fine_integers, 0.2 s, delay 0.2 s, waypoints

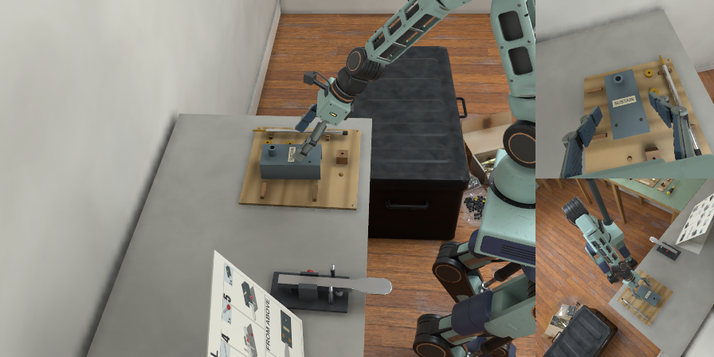R 568 0 927, 54 16 -83, 30 -95 1, 98. Base. Camera 113 1065 1957, 33 -63 -71, -92 -39 -9
56810,-23,92733,-28922,-4426,-8967,9779,0,0,0

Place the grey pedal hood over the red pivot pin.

58762,898,88622,-28918,-4435,-8967,9778,20,25,0
